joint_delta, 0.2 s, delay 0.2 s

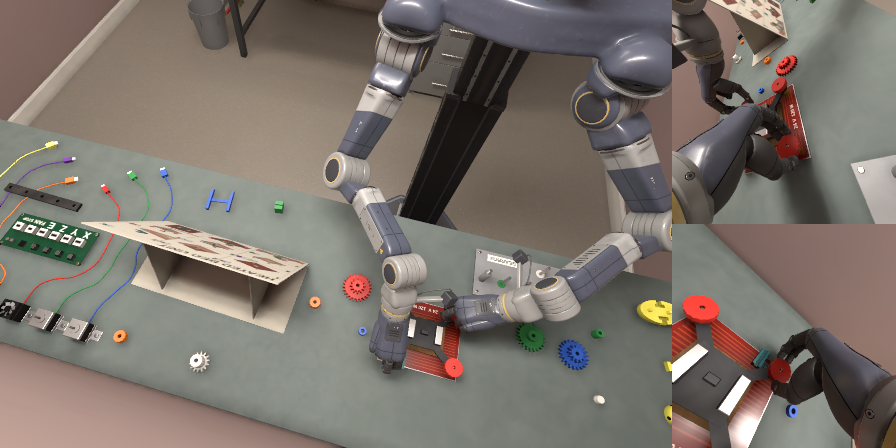R joints 11 43 -52 70 16 -65 30, 610 -39 46, 0 0 -100, 98 17 0, 34, tips 14 22 124, 24 71 125, 6 71 125, -10 43 56, -22 42 51. L joints 49 57 -91 86 81 -58 -43, 477 102 46, 0 0 -100, -28 96 0, 34, tips 17 -22 124, 24 -71 125, 5 -70 125, -11 -43 56, -22 -42 51. Torso joints 621. Base. Camera 789 -143 921, -45 -12 -88, -32 95 3

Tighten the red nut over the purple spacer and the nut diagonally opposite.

R461501514492426452628485t508531490i498485496m500485494r500500500l501499501 L469514518452574452367485t496469489i498517495m501515494r500500500l501500500 B500500500
